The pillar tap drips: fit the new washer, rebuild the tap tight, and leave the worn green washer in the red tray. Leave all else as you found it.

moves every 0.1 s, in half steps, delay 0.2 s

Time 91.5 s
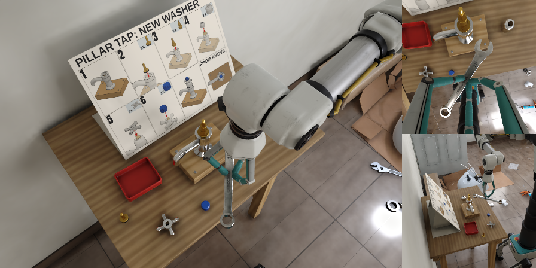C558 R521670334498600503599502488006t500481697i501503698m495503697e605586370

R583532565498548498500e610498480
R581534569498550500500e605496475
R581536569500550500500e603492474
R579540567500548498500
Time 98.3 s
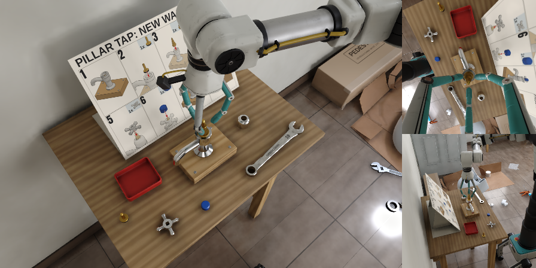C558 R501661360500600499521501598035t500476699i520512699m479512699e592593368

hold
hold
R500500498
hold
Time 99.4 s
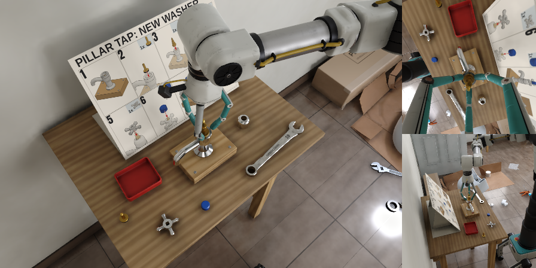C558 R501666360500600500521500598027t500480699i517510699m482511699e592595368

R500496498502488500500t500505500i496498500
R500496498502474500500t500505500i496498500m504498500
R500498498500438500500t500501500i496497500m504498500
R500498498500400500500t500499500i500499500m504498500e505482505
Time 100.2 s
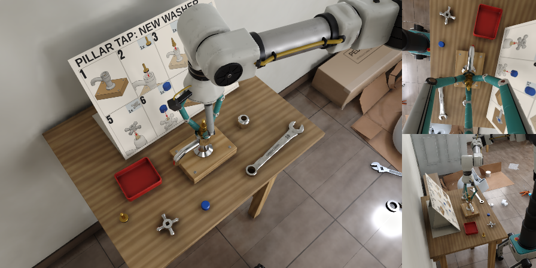C558 R501665360500600500456500590017t500484700i512509700m487506699e592592369

R500496498500352500500
R500496498500352500500t500513496
R500496498500350500500
R500496498500350500500e501478504
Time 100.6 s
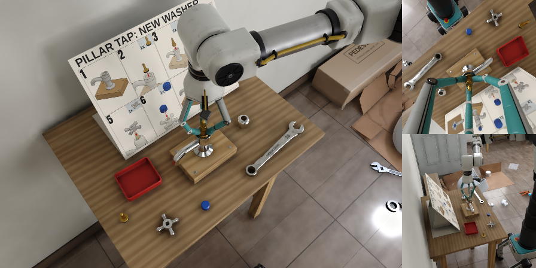C558 R501666360500600500404500530015t500486699i512508699m489507699e592589369

R500496498500350500500
R499496496500350500500
R499496496500350500500t500512496i485487493
R501496496500350500500e503480504
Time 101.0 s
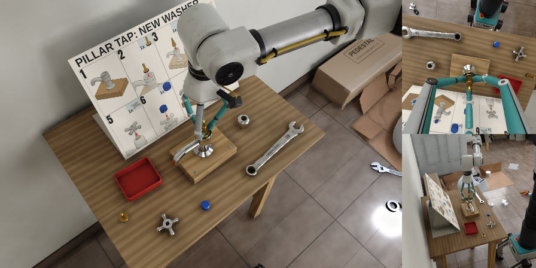C558 R501665360500600500413500450015t500487699i511509699m489507699e592586370

R501496496500352500500
R501496496502352500500
R502496498502350500500
R502496498500350500500
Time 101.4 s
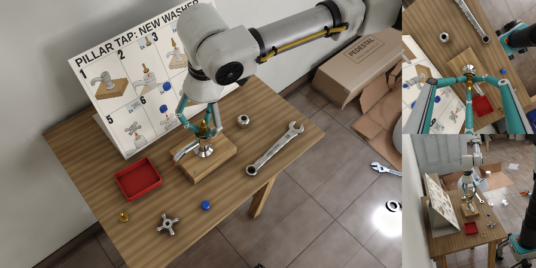C558 R501665360500600500477500403015t500487699i511508699m488507699e591583370

R502498498500350500500e498482502
R502498498500352500500i486486493m516493494
R502496498500350500500
R502496498500350500500
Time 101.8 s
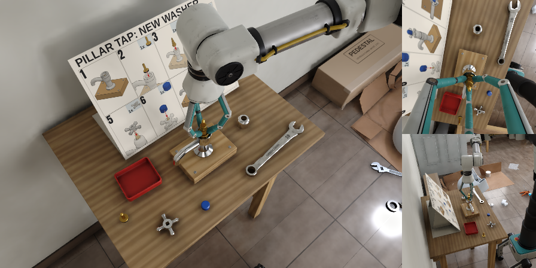C558 R500665360500600500555500417015t500486699i511508699m488507699e591580371

R502496500500350500500
R502496500500358500500e502484502
R502496500502396502500
hold
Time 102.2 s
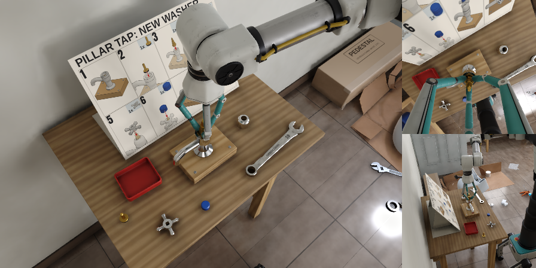C558 R501665360500600499599500483015t500486699i512507699m488507699e591579371

hold
R500498500500492500500
hold
hold
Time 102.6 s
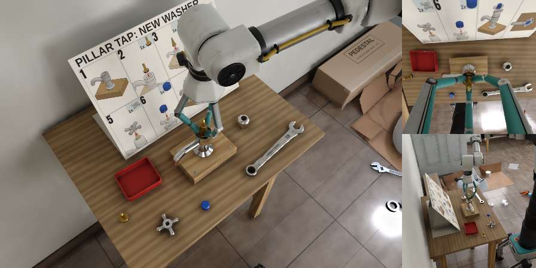C558 R501665360500600500600500509015t500486699i512507699m489507699e591577371

hold
R500498500500504500500t500510497i489491495m512495496
R500498500502514500500t500503499i496497499m504498499
R500498500502550500500t500499500i501500500m499500500
R500498498502592500500t500499500i501501500m499501500
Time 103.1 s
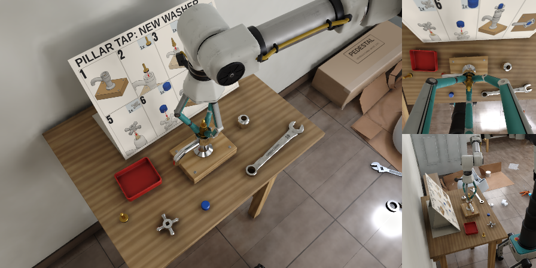C558 R501665360500600500600500509015t500486699i512507699m488507699e591578371

R500498498500622500500t500498500i502501500m499501500
R499498496500638500500t500498500i503502500m499500500e504510499
R500498498500642500500t500497500i503502500m497501500
R499496496500644500500m497501499
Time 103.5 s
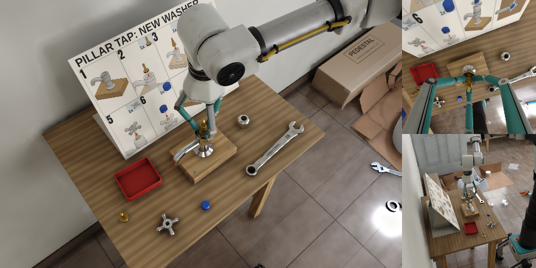C558 R501665360500600500593500462020t500483699i513508699m486508699e591579371

R499498496500644500500i501501500
R499498496500644500500i501501500e500514498
R500498498500644500500t500499500i501500500m499501501
R500496498500644500500i501500500
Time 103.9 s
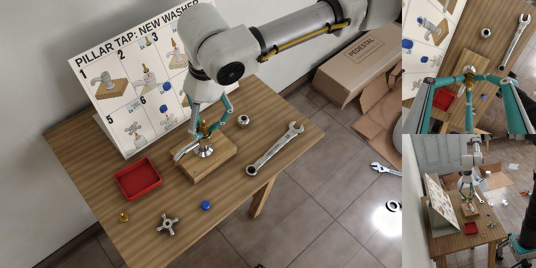C558 R501665360500600500538500408025t500481699i516510699m483509699e591582371

R500498498500644500500i501500500
R499498496500644500500e500514498
R499498496500644500500
R499498496500644498500
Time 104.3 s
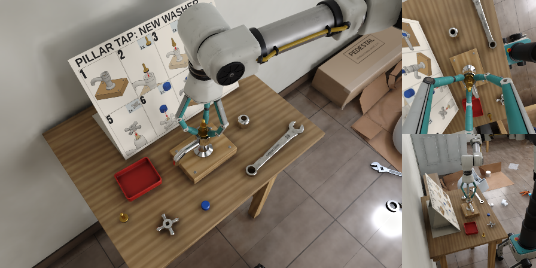C558 R501665360500600500461500408028t500480699i517510699m482510700e592584370

R499498496500644500500
R500498498500644500500e504514497
R500498498500644500500
R500498498500646500500
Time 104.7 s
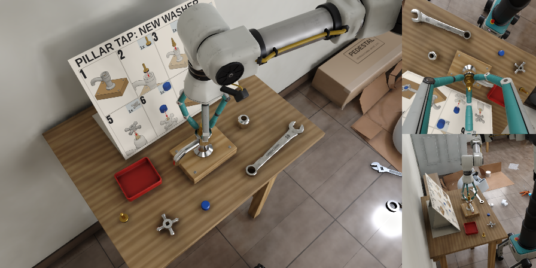C558 R501665360500600500407500463028t500480699i517510699m482510700e592587370

R499498496500646500500
R499498496500644500500e504516497
R499498496500644500500
R500498498500644500500
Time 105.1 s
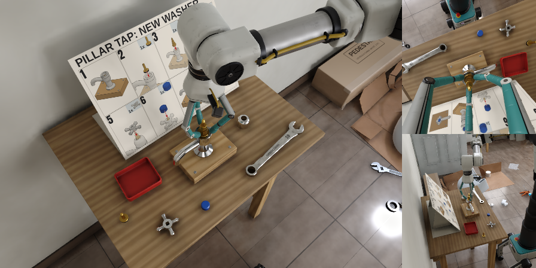C558 R501665360500600500408500540028t500480699i517510699m482510700e592589369

R500498498500644500500
R500496498500644500500e503518495
R499498496500644500500
R499498496500644500500
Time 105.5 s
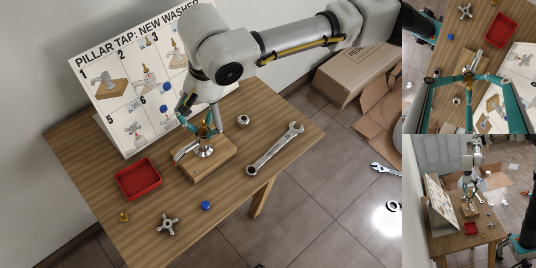C558 R501665360500600500464500593028t500480699i517510699m482510700e592592369

R499498496500644500500
R499498496500638500500e503518495
R500498498502600500500
R499498496502558500500
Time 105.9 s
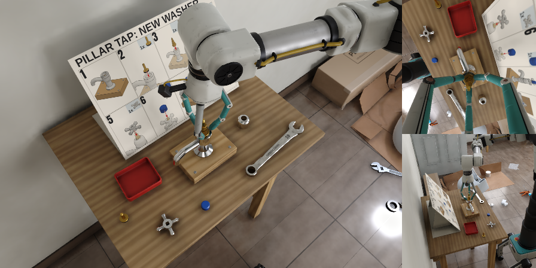C558 R501665360500600500541501591028t500480699i517510699m482510700e592596368

hold
hold
hold
hold
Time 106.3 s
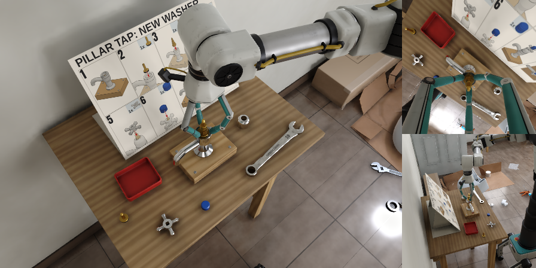C558 R501665360500600500569500572028t500480699i517510699m482510700e592596367

R500498498500498500500t500502500i498499500m502498500
R500498498500494500500t500505500i496498500m504497500
R500498498500486500500i496498500m504497500
R500498498500474500500t500505500i496498500m505498500
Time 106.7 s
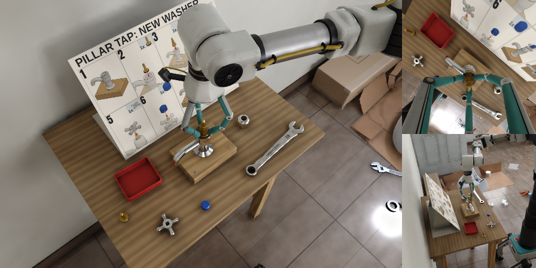C558 R501665360500600500569500572023t500482699i516509699m484509700e592596367

R500498498500440500500t500505500i496497500m505498500
R502498498500404500500t500499500i496497500m501500500
R502498498500378500500t500502499i499499499m503499499
R502498498500364500500t500508497i494496497m509496496e505476507
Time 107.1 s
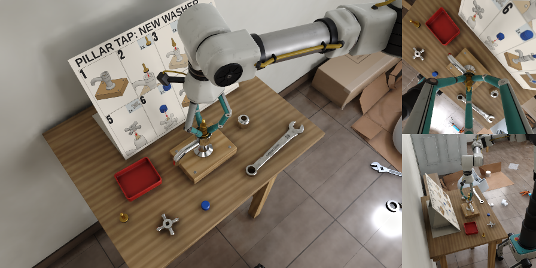C558 R501665360500600500547500588017t500485700i512507700m487507700e592595368

R499496496500360500500t500512496i491493495m513494495
R499496496500358500500i490492496m511494496
R500496498500358500500t500510497
R500496498500358500500i490491496
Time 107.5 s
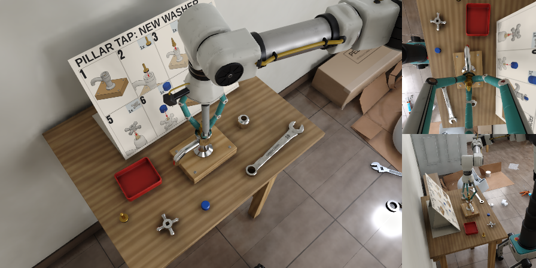C558 R501665360500600500474500597015t500486699i511508699m488507699e592592369

R500496498500358500500e499480504
R500496498500358500500
R500496498500358500500
R501496496502358500500e501478504
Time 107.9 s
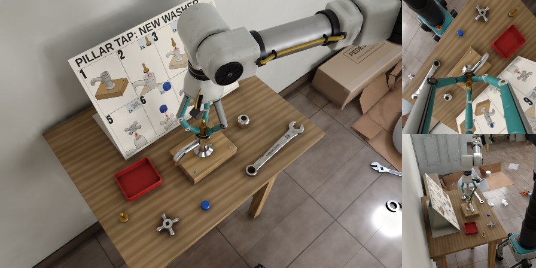C558 R501665360500600499414500551015t500486699i512508699m488507699e592589369

R501496496502356500500
R502496498500356500500
R502496498500356500500
R502496498500358500500i490489495m511492495e503482504
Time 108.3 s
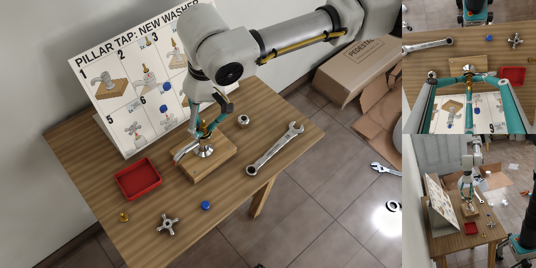C558 R501665360500600500403500475015t500486699i512508699m488507699e592586370

R502496498500358500500t500510497i488488495m513491495
R502496498500358500500t500512496i487487494m515490494
R502496498500358500500i486487494m516490494
R502496498502358500500e498482502
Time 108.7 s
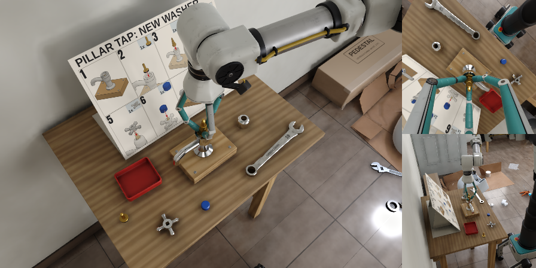C558 R501665360500600500449500414015t500486699i511508699m488507699e592584370

R500496498502358500500i487487494
R500496498502358500500
R500496498500358500500
R500496500500358500500e500484502
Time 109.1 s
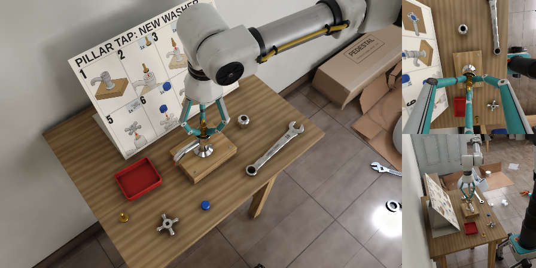C558 R501665360500600500524500403014t500486699i511508699m488506700e591581371

R500496500500356500500
R500496498500356500500
R500496498500358500500
R500496498500366502500e502486502
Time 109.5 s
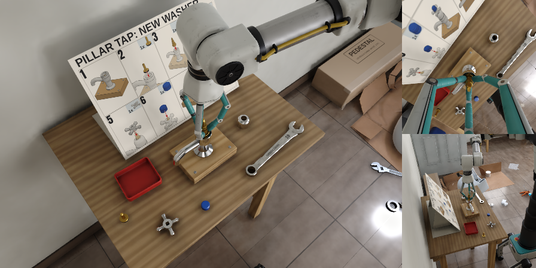C558 R501665360500600500586500449014t500486699i511507699m488506700e591579371

R500496498500402502500
R500496498500442500500i488486494m516491493
hold
Rt500511497i490488495m513493495
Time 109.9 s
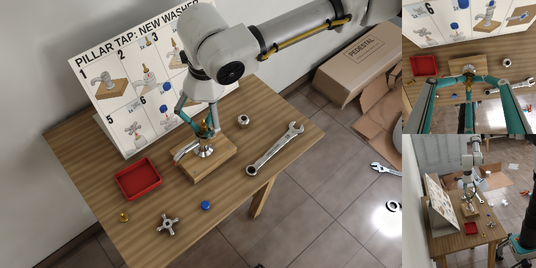C558 R501665360500600500600500505014t500486699i511507699m488506699e591577371

Rt500510497i491490496m511494496
Rt500511497i489489495m513493495
Rt500509497i491491496m510494496
R500498498502504502500t500503499i497497499m504498499
R500498498502512502500t500499500i501500500m499500500
R500498498500550500500t500499500i501500500m499501500
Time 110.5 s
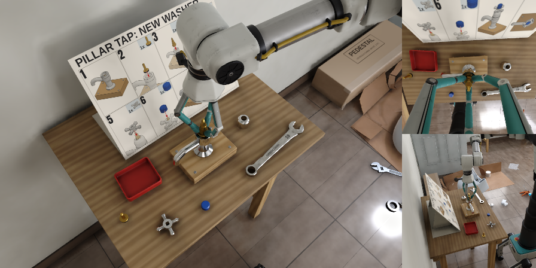C558 R501665360500600500600500509015t500485699i512507699m488506699e590577371

R500498498500590500500t500498500i502501500m499501500
R499498496500622500500t500498500i502501500m499501500
R499498496500636500500t500496500i504503500m496502499e504510499
R499498496500640500500i504502500m496502499
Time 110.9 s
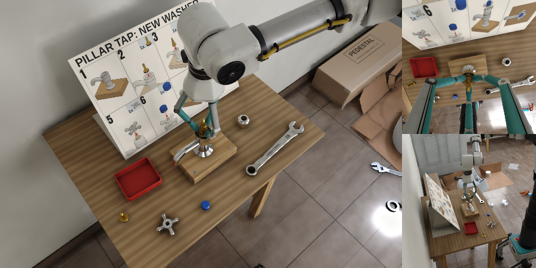C558 R501665360500600500598500480020t500483700i513507699m486508700e591579371

R500498498500642500500
R500498498500644500500i501501500m499500500
R499498496500644500500
R499498496500644500500e504510499
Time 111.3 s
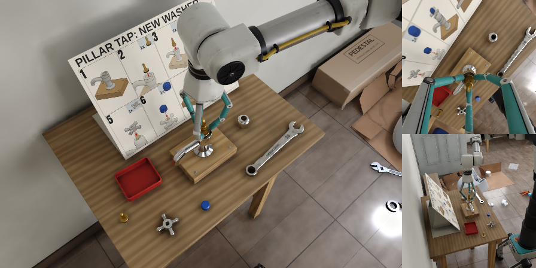C558 R501665360500600500556500417028t500480700i517510700m482510699e591581371

R499498496500644498500
R500498498500644498500
R500498498500644500500
R500498498500644500500
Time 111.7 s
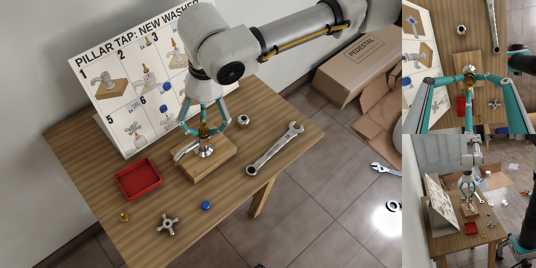C558 R501665360500600500481500402028t500480700i517510700m482510699e591583370

R501498496500644500500e504516497
R501498496500644500500
R499498496500644500500
R500498498500644500500
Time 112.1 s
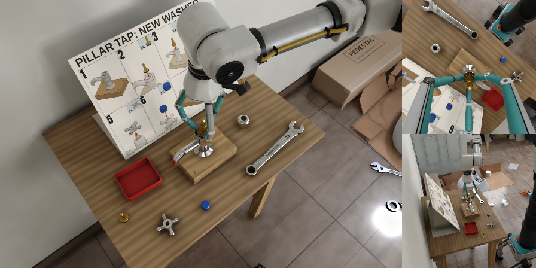C558 R501665360500600500417500445028t500480700i517510700m482510699e592585370

R500498498500644500500e504514497
R500498498500644500500
R499498496500644500500
R499498496500644500500
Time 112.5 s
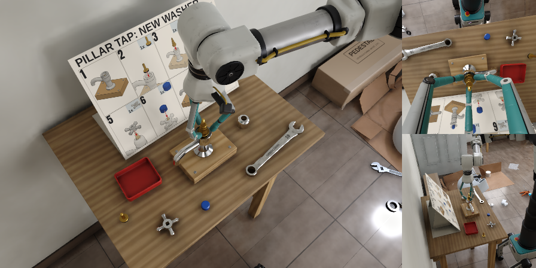C558 R501665360500600500402500520028t500480700i517510700m482510699e592588369

R499498496500644500500e506516497
R500498498500644500500
R500496498500644500500
R499496496500644500500
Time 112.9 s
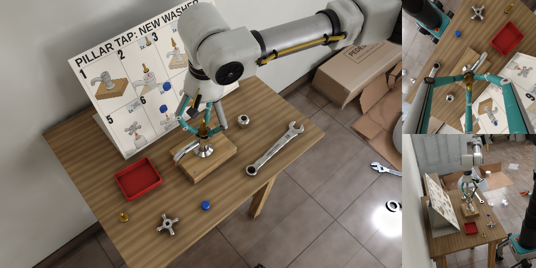C558 R501665360500600500446500584028t500480700i517510700m482510699e592591369

R499498496500644500500
R499498496500644500500e501518496
R499498496500636500500
R500498498500600500500
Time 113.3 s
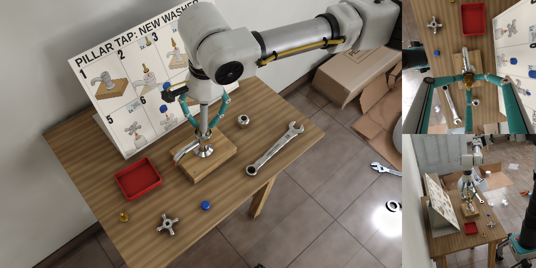C558 R501665360500600500521500598028t500480700i517510700m482510699e592595368

R500498498500558500500
hold
hold
hold
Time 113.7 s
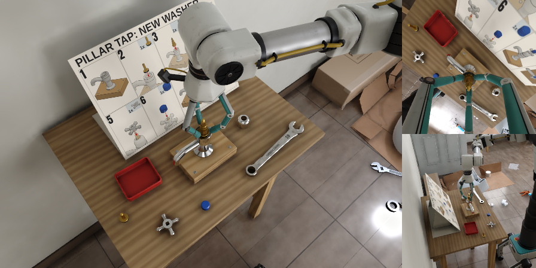C558 R501665360499600500567501574028t500480700i517510700m482510699e592596368

hold
R499498496502498500500t500503500i498498500m502499500
R499498496502494500500t500505500i496497500m504498500
R499498496500486500500t500505500i496497500
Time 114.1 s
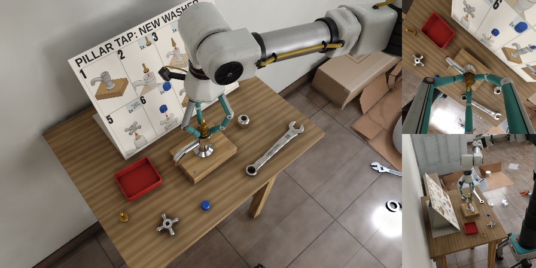C558 R501665360499600500569501573027t500480700i517510700m482510699e592596368

R500496498500474500500t500505500i496498500m504498500
R500498498500440500500t500505500i496498500m504498500
R502498498500404500500t500501500i495498500
R502498498500378500500t500503499i497498499e501478506
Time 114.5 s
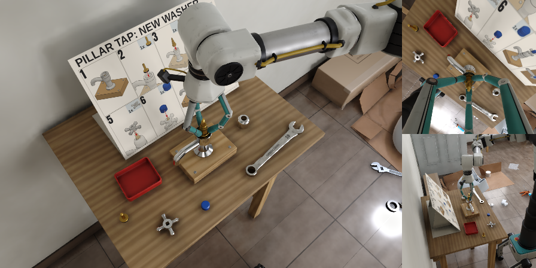C558 R501665360499600500558500581017t500485700i512507700m487507699e592596368

R502498498500364500500t500508497i493494496m508497497
R500498498502360500500t500513495i488490494m514494495
R500498498500358500500t500512496i490491495m511495496
R500496498500358500500t500510497e503476506
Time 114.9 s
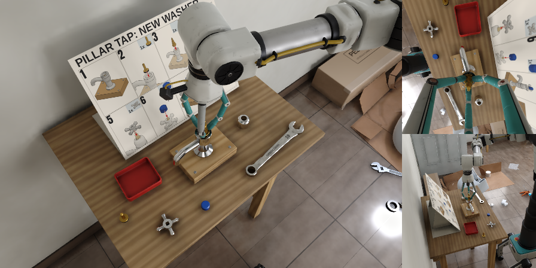C558 R501665360500600500492500600015t500486700i511508699m488506699e592593369

R500496498500358500500
R500496498500358500500i491490496
R500496498502358500500t500511496i489489495m511495496
R502496498500358500500
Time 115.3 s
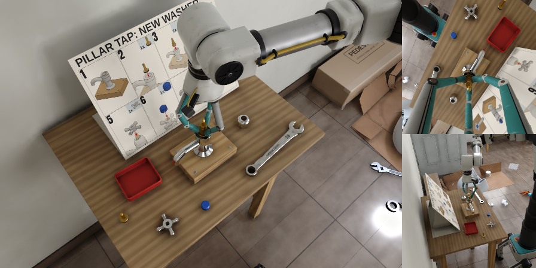C558 R501665360500600500424500565015t500486699i511508699m488506699e592589369

R502496498500358500500t500510497i490491496m509495497e501480504
R500496498500358500500t500509497
R500496498500358500500i490490495
R500496498502358500500
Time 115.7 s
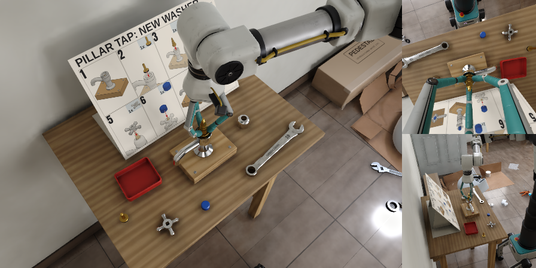C558 R501665360500600499400500493015t500486699i512508700m488507699e592587370

R502496498500358500500e503480504
R502496498500358500500i489489495m510494496
R502496498500358500500t500511497i488488494m512493495
R502496498500358500500t500512496i486487493m514492494
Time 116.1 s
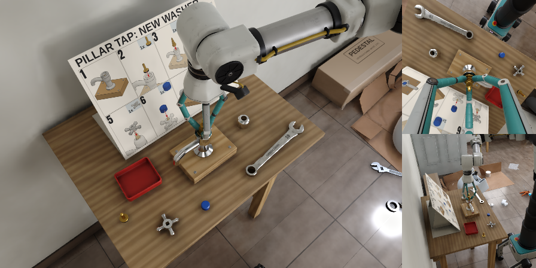C558 R501665360500600500434500425015t500487699i512508699m488507699e592584370

R502496498502358500500e500484502
R502496498502358500500t500512496m515491494
R502496498500358500500i486486494
R502496498500358500500m515492494
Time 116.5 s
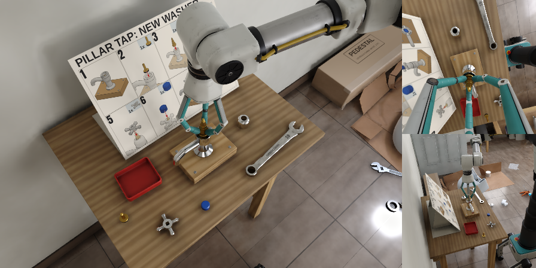C558 R501665360500600500505500400014t500487699i511508699m488507699e591582370

R500496498500358500500e500484502
R500496498500358500500
R500496498500358500500
R500496498500358500500
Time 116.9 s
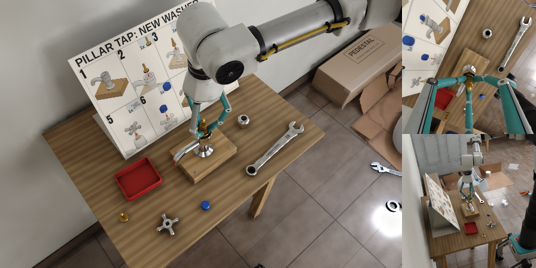C558 R501665360500600500574500433014t500487699i511507699m488507699e591579371

R500496498500364502500e502486502
R500496498500400502500
hold
hold
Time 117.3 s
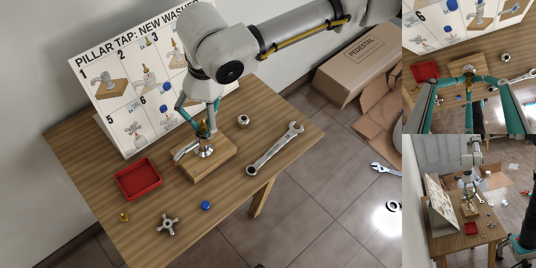C558 R501665360500600500600500499014t500486699i511507699m488506699e591577371

hold
hold
Ri487486494
Rt500510497i490490495m511494495
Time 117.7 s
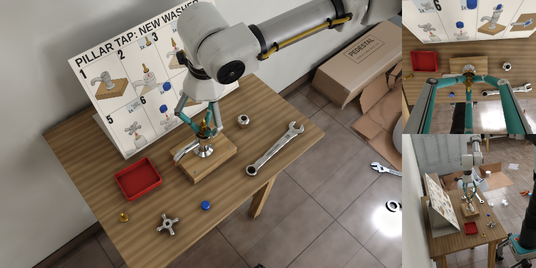C558 R501665360500600500600500509014t500486699i511507699m488506699e591577371

R500498498500502500500t500503499i497497499m504498499
R500498498500512500500t500499500i500501500m499500500
R500498498500548500500t500499500i501501500m499501500
R500498498502590500500t500498500i502501500m499501500
R499498496500620500500t500498500i502501500m499501500
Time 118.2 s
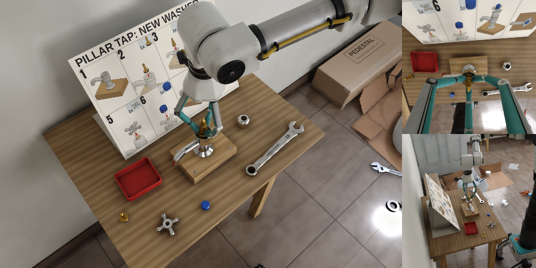C558 R501665360500600500600500501018t500484700i512508700m486508699e591577371

R501498496500634498500t500496500i505502500m496502500e504510499
R501498496500640498500m496502500
R499498496500642498500m498501500
R499498496500644500500t500499500
